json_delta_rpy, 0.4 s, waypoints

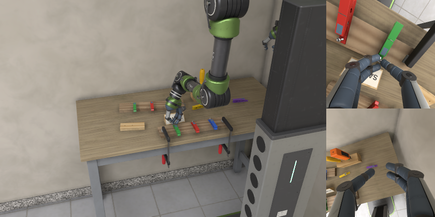R 508 -272 361, 50 -5 -87, -21 -98 -6, 25, tips 0 -22 145, 12 20 146, -12 21 146. L 414 297 51, 2 -3 -100, -35 93 -4, 0, tips 0 8 145, 12 -10 148, -12 -6 145. Base. Camera -956 724 1038, 82 -22 -53, -27 -96 -1

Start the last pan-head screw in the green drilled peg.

{"right": {"position": {"x": 0.6, "y": 0.1, "z": -0.3}, "thumb": {"thumb_x": 0.0, "thumb_y": -0.1, "thumb_z": 0.0}, "index": {"index_x": 0.0, "index_y": -0.8, "index_z": 0.0}, "middle": {"middle_x": 0.0, "middle_y": -0.4, "middle_z": 0.0}}, "left": {"position": {"x": 1.4, "y": -2.5, "z": 10.0}, "rotation": {"roll": 0.2, "pitch": 0.2, "yaw": -0.3}, "thumb": {"thumb_x": 0.0, "thumb_y": -2.7, "thumb_z": -0.8}, "index": {"index_x": 0.0, "index_y": 5.8, "index_z": -2.2}, "middle": {"middle_x": 0.0, "middle_y": -0.3, "middle_z": 1.0}}, "base": {"forward": 0.2, "left": -0.5, "turn_left": 0.0}}
